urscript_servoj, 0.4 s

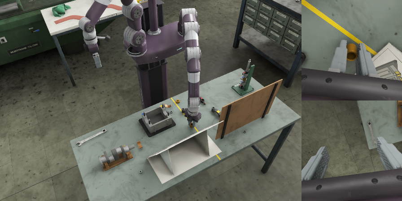R joints 79 -3 5 124 0 54 19, 114 -456 502, 0 0 -100, 99 -14 -1, 94. L joints -27 89 14 47 -1 30 -36, 476 -25 30, 0 1 -100, 89 45 0, 22. Torso joints 918. Base. Camera 1290 -641 1364, -63 26 -73, 45 89 -7
servoj([1.3753, -0.0553, 0.0941, 2.1613, -0.0037, 0.9441, 0.3354]) # right
rq_move(0) # right
servoj([-0.4764, 1.5558, 0.2516, 0.8213, -0.0119, 0.5181, -0.6211]) # left
rq_move(195) # left
set_torso([0.918])
set_base([0.000, 0.000, 0.0000])

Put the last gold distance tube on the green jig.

servoj([1.3753, -0.0579, 0.0938, 2.1635, -0.0036, 0.9442, 0.3354]) # right
servoj([-0.3905, 1.1787, 0.4173, 1.1656, 0.0025, 0.3875, -0.7840]) # left
rq_move(255) # left
